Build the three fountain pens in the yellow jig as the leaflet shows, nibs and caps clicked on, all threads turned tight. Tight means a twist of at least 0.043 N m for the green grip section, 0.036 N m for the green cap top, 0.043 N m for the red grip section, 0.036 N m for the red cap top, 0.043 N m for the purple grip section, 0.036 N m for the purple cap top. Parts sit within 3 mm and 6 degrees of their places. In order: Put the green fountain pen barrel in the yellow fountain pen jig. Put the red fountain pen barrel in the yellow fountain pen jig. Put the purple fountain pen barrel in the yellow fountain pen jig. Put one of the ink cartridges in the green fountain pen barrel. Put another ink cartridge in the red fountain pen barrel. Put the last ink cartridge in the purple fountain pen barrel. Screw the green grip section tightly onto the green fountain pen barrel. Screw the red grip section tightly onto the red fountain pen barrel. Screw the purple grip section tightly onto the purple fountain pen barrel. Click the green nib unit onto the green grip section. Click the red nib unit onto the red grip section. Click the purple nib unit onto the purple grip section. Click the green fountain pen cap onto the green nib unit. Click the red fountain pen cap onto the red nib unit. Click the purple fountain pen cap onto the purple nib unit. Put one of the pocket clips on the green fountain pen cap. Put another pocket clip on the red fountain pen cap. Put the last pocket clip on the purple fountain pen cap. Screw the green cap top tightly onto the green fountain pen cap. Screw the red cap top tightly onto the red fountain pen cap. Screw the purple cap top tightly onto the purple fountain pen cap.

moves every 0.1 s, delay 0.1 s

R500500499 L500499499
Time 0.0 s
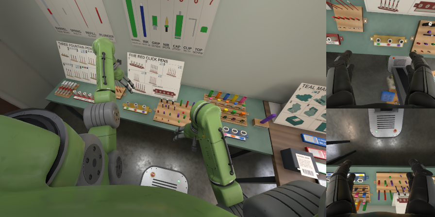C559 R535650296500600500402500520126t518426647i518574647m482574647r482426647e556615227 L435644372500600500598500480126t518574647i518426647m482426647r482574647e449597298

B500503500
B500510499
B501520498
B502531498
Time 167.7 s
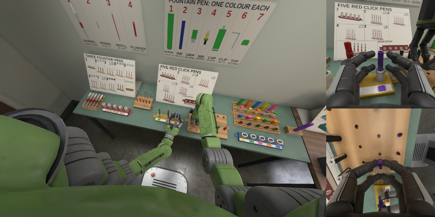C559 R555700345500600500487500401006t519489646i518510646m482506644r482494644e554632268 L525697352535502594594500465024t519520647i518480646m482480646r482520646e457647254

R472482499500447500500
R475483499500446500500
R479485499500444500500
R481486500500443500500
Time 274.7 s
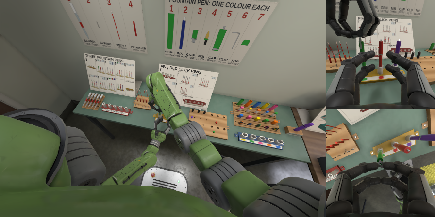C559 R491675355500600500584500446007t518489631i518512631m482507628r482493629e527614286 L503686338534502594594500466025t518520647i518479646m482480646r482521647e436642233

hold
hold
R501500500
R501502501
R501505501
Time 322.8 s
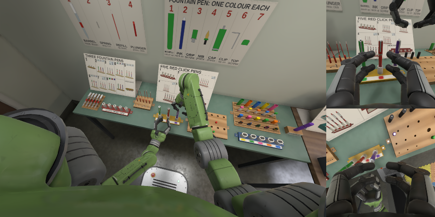C559 R530667348500600500584500446021t518481630i518519631m482518631r482481631e545621274 L503686338534502594594500466025t518520647i518479646m482480646r482521647e436642233

hold
Rt500498503i500502502m500502502r500498502
Rt500487511i500513511m500514511r500487511
Rt500469517i500533517m500534517r500466517
Rt500458513i500542513m500543513r500458513
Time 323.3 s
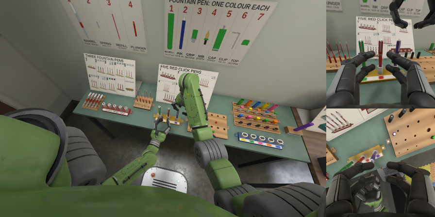C559 R530667348500600500584500446030t518477635i518523635m482522635r482478635e545621274 L503686338534502594594500466025t518520647i518479646m482480646r482521647e436642233

Rt500464505i500536505m500536505r500464505
Rt500476499i500525499m500524499r500476499
Rt500488498m500512498
Ri500505499
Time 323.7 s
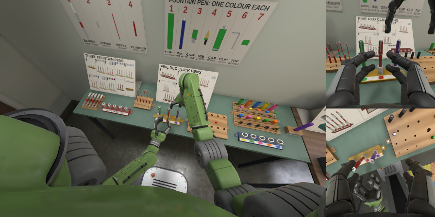C559 R530667348500600500584500446122t518431648i518569648m482569648r482431648e545621274 L503686338534502594594500466025t518520647i518479646m482480646r482521647e436642233

hold
R503499498500499500500t500509500i500494500m500495500r500505500 L498499501
R508498496500497500500t500513500i500489500m500489500r500511500 L493499505
R513499494500497500500t500511499i500489499m500489499r500510499 L488498511
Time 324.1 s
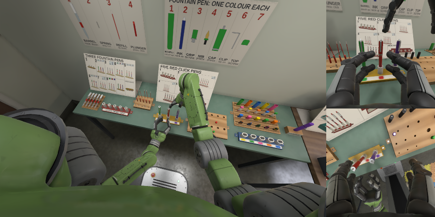C559 R530667347500600500584500446126t518429647i518572647m482572647r482428647e545621274 L503686338534502594594500466025t518520647i518479646m482480646r482521647e437642233

R516503492500497500500t500507499i500490499m500490499r500509499 L483498516
R518506492500497500500t500505499i500490499m500490499r500510499 L481498518
R517509492500497500500t500505500i500488500m500488500r500511500 L480498519
R516509493500498500500t500505500i500488500m500488500r500512500 L483498519
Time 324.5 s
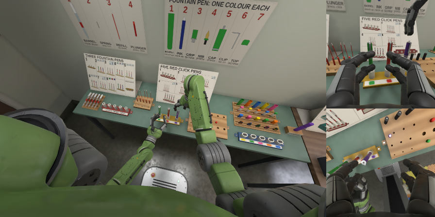C559 R536668345500600500587500450099t518442646i518557646m482557647r482442647e548622271 L496685345534502594594500466025t518520647i518479646m482480646r482520647e443643229

R516509493500498500500t500507500i500487500m500487500r500512500 L490499518
R516509492500498500500t500508500i500488500m500488500r500512500 L497499516
R516509492500497500500t500508500i500488500m500488500r500512500 L502499515
R516509492500497500500t500508500i500488500m500488500r500512500 L505499513
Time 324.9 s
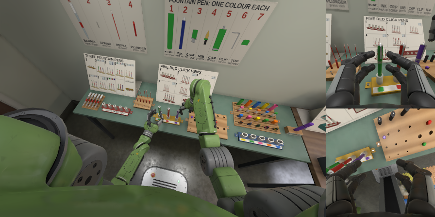C559 R543673342499600500588500453076t518450646i518542646m482542646r482457647e550624267 L491685352534502594594500466025t518520647i518479646m482480646r482520647e449644231

R516509492500497500500t500509500i500488500m500488500r500512500 L506499512
R516509493500497499500t500509500i500488500m500488500r500512500 L504499508
R516509493500497499500t500512500i500488500m500488500r500512500
R516509492500498500500t500512500i500495500m500495500r500507500 L500499500
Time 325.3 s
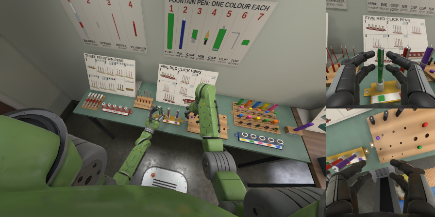C559 R551677339500600500591500458047t518463646i518526647m482526647r482473647e553626263 L493685358534502594594500466025t518520647i518479646m482480646r482520647e450645236

R516509492500498500500t500512500i500495500m500495500r500505500
R516509492500497500500t500512500r500504500
R516509493501497500500t500501500i500495499m500494499r500505499
R516509493500497500500t500504499i500489497m500490497r500511497
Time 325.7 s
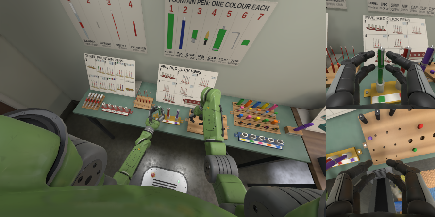C559 R558681337499600500592500461025t518478646i518520647m482520647r482480647e555628260 L493685358534502594594500466025t518520647i518479646m482480646r482520647e451645236

R515509493500497499500t500501500i500501500m500500501r500501500
R515509493500497499500t500505499i500498499m500498499r500502499
R516509492500497500500t500500501i500505502m500505502r500495502e503500494
R516508492500497500500t500501501i500503501m500503501e503500494
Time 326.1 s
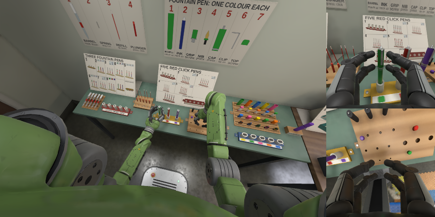C559 R565686334500600500594500465019t518480646i518516645m482515646r482485645e556629258 L493685358534502594594500466025t518520647i518479646m482480646r482520647e451645236

R516509492500497500500r500497501e503502495
R515510493500497500500t500501500e503503495 L500500499
R515509493e503502496
R515508493500498499500
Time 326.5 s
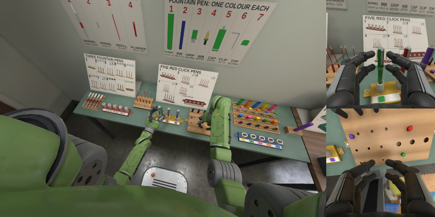C559 R571690331499600500595501470022t518481647i518519646m482518647r482481647e558630256 L493686358534502594594500466025t518520647i518479646m482480646r482520647e451645236

R516508493500497499500
R516509493501497500500
R516510492501498500500
R516509492500498500500
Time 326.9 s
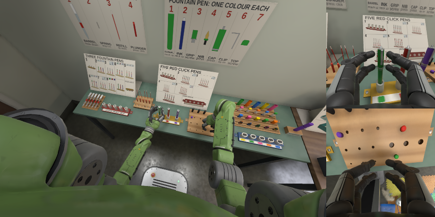C559 R578694329499600500596501473022t518481647i518519646m482518647r482481647e559631255 L493686358534502594594500466025t518520647i518479646m482480646r482520647e451645236

R515509493500498500500
R515510493500497499500
R514510493500497499500
R513510494500497500500
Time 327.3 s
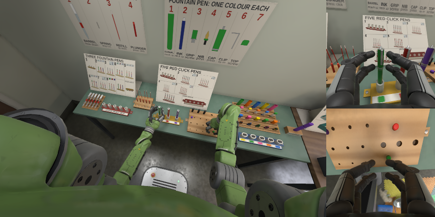C559 R584698326499600500597500476022t518481647i518519646m482518647r482481647e560632254 L493686358534502594594500466025t518520647i518479646m482480646r482520647e450645236

R512512495500497500500
R508510496
hold
R500501498
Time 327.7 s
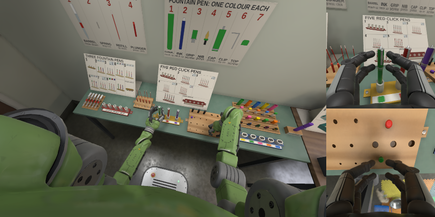C559 R589703325499600500598500480022t518481647i518519646m482518647r482481647e561633254 L493686358534502594594500466025t518520647i518479646m482480646r482520647e450645236

R500500499
hold
hold
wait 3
R498499499
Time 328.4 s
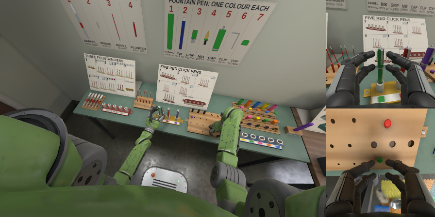C559 R590703325500600500598500480022t518481647i518519646m482518647r482481647e561633254 L493686358534502594594500466025t518520647i518479646m482480646r482520647e450645236

hold
hold
hold
R499508499
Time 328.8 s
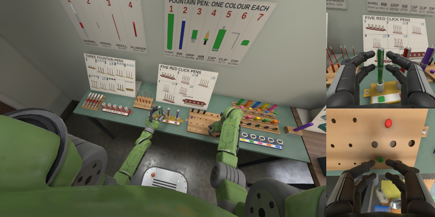C559 R589703325500600500598500480022t518481647i518519646m482518647r482481647e561633253 L493686358534502594594500466025t518520647i518479646m482480646r482520647e451645236

R499514499t500503500i500498500m500496500r500503500
R499511499t500505500i500495500m500494500r500505500
Rt500505500r500505500
R500500499501499500500t500505500i500495500m500495500r500505500
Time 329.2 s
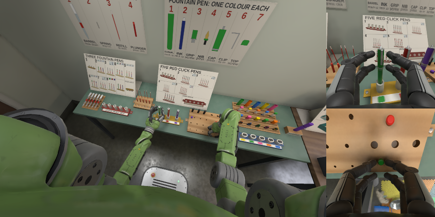C559 R589707324500600500598500480015t518485647i518516646m482514647r482485647e561634254 L493686358534502594594500466025t518520647i518479646m482480646r482520647e450645236

Rt500504500i500495500r500504500
Rt500502499i500496499m500496498r500504499
Rt500505497i500492496m500492496r500507496
R499500499r500506497
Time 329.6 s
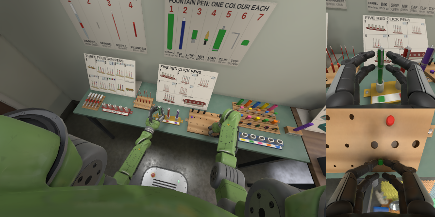C559 R589707324500600500598500481010t518487646i518513646m482508645r482491645e561634254 L493686358534502594594500466025t518520647i518479646m482480646r482520647e451645236

R499498500t500507498i500492497m500494498r500505498
R500495500
R500494499
R500495499
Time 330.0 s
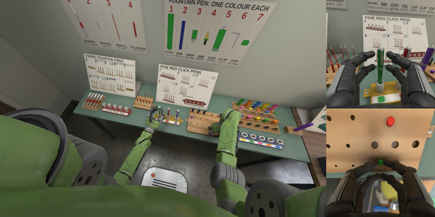C559 R589706324499600500598501481010t518488647i518514646m482506644r482493645e561634253 L493686358534502594594500466025t518520647i518479646m482480646r482520647e450645236

R500496499
R500497499
hold
hold
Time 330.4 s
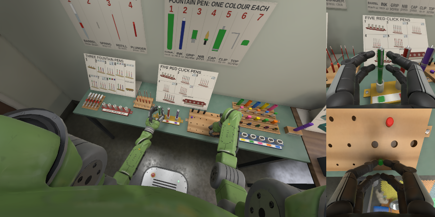C559 R589705324499600500598501480010t518488647i518514646m482506644r482492645e561634253 L493686358534502594594500466025t518520647i518479646m482480646r482520647e450645236

R499491500
R499482499500500499500
R500470499
R498461500
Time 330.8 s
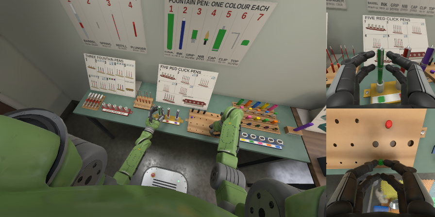C559 R589698324500600500598500481010t518488647i518514646m482506644r482492645e560632252 L493686358534502594594500466025t518520647i518479646m482480646r482520647e450645236

R490456503499497500500
R480456506499494500500
R467466511499489500500
R456478515499485501500
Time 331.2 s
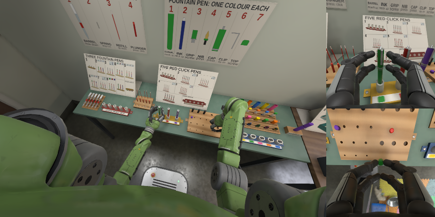C559 R583682326501600501599499486010t518488647i518514646m482506644r482493645e559628253 L493686358534502594594500466025t518520647i518479646m482480646r482520647e450645236

R450486517500484501500
R449489518500484501500
R449491517500483501500
R450491517500483501500
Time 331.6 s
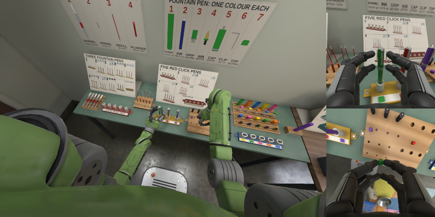C559 R560676334501600500599499514010t518488647i518514646m482506644r482492645e555624258 L493686358534502594594500466025t518520647i518479646m482480646r482520647e451645236

R449490517500483501500
R449491518500483500500
R450491518501484500500
R450491518501484501500
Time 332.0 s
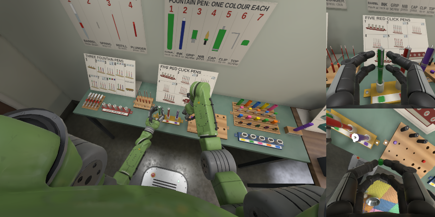C559 R538673342501600500593499538010t518488647i518514646m482506644r482492645e548621267 L493686358534502594594500466025t518520647i518479646m482480646r482520647e451645236

R449490518500483501500
R449490518500483501500
R450491518501484501500
R450492518501485501500
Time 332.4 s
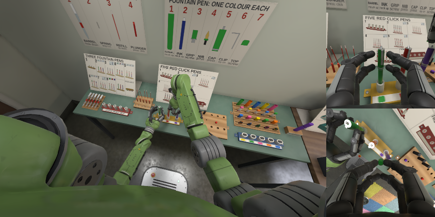C559 R516669349501600499581499559010t518488647i518514646m482506644r482492645e539615277 L493686358534502594594500466025t518520647i518479646m482480646r482520647e451645236

R454494517501486501500
R461498515501487501500
R472505510501490501500
R484509506501493501500
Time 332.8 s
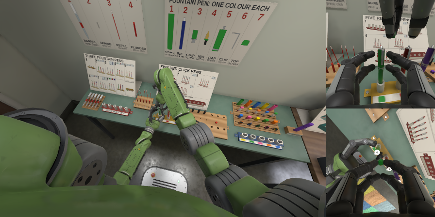C559 R499669355501600500568499573010t518488647i518514646m482506644r482492645e530610285 L493686358534502594594500466025t518520647i518479646m482480646r482520647e451645236

R494508502
R500504500
hold
hold
